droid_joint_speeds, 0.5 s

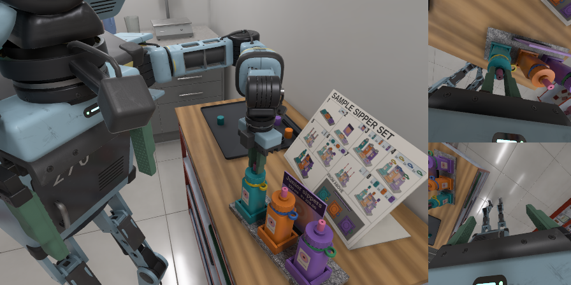R joints 131 36 -73 101 -63 115 -107, 395 -174 458, 0 0 -100, 0 -100 0, 110. L joints 112 55 -94 119 92 -88 123, 412 239 199, 0 -1 -100, 85 -52 1, 21. Torso joints 476. Base. Camera 587 -290 658, -40 71 -57, 88 48 -2

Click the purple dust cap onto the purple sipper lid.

[0.00, 0.00, 0.00, 0.00, 0.00, 0.00, 0.00, 0.00, 0.02, 0.00, 0.01, 0.00, 0.02, -0.02, 0.00, 0.76, 0.000, 0.000, 0.000, 0.000]
